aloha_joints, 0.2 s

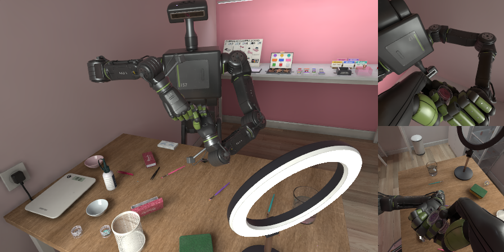R joints 103 28 -91 91 114 -67 43, 444 13 282, -55 24 -80, 77 51 -37, 4, tips 16 31 124, 17 55 125, 6 45 62, -10 43 56, -22 42 51. L joints 43 13 -49 66 3 98 -50, 446 19 330, 16 -27 95, 95 31 -8, 2, tips 15 -30 123, 18 -47 122, 6 -47 62, -10 -43 56, -22 -42 51. Torso joints 373. Base. Camera 1202 111 621, -89 -12 -45, -10 99 -8
[0.745, 0.231, -0.862, 1.152, 0.047, 1.702, -0.868, 0.02, 0.015, -0.030, 0.123, 0.018, -0.047, 0.122, 0.006, -0.047, 0.062, -0.010, -0.043, 0.056, -0.022, -0.042, 0.051, 1.790, 0.490, -1.589, 1.583, 1.985, -1.174, 0.743, 0.04, 0.016, 0.031, 0.124, 0.017, 0.055, 0.125, 0.006, 0.045, 0.062, -0.010, 0.043, 0.056, -0.022, 0.042, 0.051, 0.373, 0.000, 0.000, 0.000]

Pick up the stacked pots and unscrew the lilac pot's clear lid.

[0.749, 0.230, -0.860, 1.148, 0.049, 1.704, -0.867, 0.00, 0.021, -0.070, 0.104, 0.025, -0.016, 0.101, 0.006, -0.046, 0.063, -0.010, -0.043, 0.056, -0.021, -0.041, 0.051, 1.788, 0.493, -1.590, 1.590, 1.984, -1.172, 0.742, 0.00, 0.016, 0.033, 0.124, 0.017, 0.051, 0.124, 0.006, 0.044, 0.066, -0.010, 0.042, 0.059, -0.021, 0.041, 0.053, 0.373, 0.000, 0.000, 0.000]
